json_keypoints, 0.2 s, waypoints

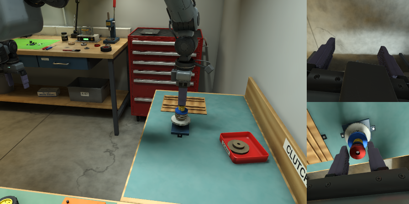R 164 -633 135, 0 0 -100, -99 -12 0, 41. L 268 286 33, 0 0 -100, 0 -100 0, 94. Base. Camera -609 -759 522, 85 27 -46, 30 -95 0
{"right": {"points": [164.3, -633.6, 255.1, 194.1, -629.8, 135.1, 133.9, -637.1, 135.2]}, "left": {"points": [267.6, 286.4, 153.0, 267.5, 229.5, 33.0, 267.5, 343.5, 33.0]}, "base": [0.0, 0.0, 0.000]}

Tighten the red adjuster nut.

{"right": {"points": [163.2, -633.7, 255.1, 189.5, -617.2, 135.3, 138.1, -649.2, 135.0]}, "left": {"points": [267.4, 286.5, 153.2, 267.4, 229.5, 33.2, 267.4, 343.5, 33.2]}, "base": [-0.2, -0.1, 0.000]}
